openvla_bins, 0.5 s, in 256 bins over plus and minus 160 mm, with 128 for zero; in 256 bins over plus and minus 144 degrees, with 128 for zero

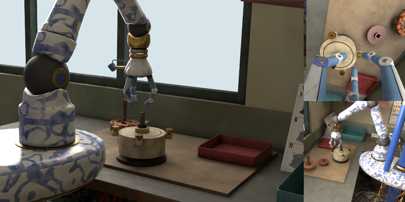R -47 4 1506, -2 98 20, 65 -14 75, 42, tips 0 -29 146, 25 14 146, -25 15 147. Base. Camera 473, 3 -98 -19

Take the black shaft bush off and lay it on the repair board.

140 131 79 128 133 129 75 128 128 128 128 128 128 128 128 128 128 128 128
